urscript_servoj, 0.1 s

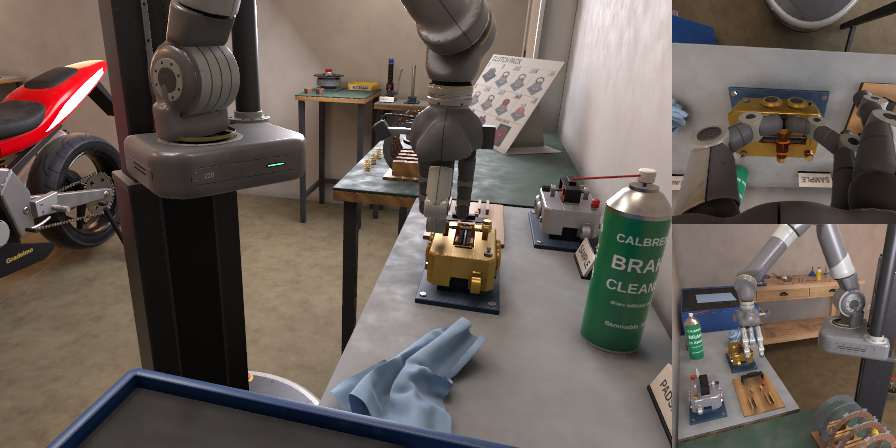R joints -23 18 4 120 -15 49 -112, 460 199 81, -1 0 -100, -61 79 0, 2, tips 0 -14 158, 30 95 176, 0 12 160, -30 95 176. Torso joints 735. Base. Camera 951 -346 357, -75 55 -36, 59 81 1
servoj([-0.4025, 0.3186, 0.0650, 2.0989, -0.2533, 0.8511, -1.9634])
rq_move(251)
set_thumb([0.000, -0.014, 0.158])
set_index([0.030, 0.095, 0.176])
set_middle([0.000, 0.012, 0.160])
set_ring([-0.030, 0.095, 0.176])
set_torso([0.735])
set_base([0.000, 0.000, 0.0000])

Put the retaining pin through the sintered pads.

servoj([-0.4047, 0.2971, 0.0684, 2.0936, -0.2609, 0.8826, -1.9682])
rq_move(241)
set_thumb([0.000, -0.018, 0.158])
set_index([0.030, 0.095, 0.175])
set_middle([0.000, 0.016, 0.160])
set_ring([-0.030, 0.096, 0.176])
